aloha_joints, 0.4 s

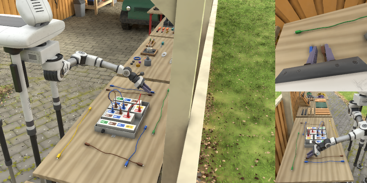R joints -96 85 105 89 88 24 8, 753 442 43, 79 4 -62, 5 -100 -1, 26. Torso joints 683. Base. Camera 1152 -1315 1026, -24 84 -48, 96 28 2
[-1.677, 1.487, 1.824, 1.546, 1.543, 0.413, 0.142, 0.23, 0.683, 0.000, 0.000, 0.000]

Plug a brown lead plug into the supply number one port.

[-1.652, 1.466, 1.863, 1.524, 1.610, 0.369, 0.078, 0.23, 0.683, 0.000, 0.000, 0.000]
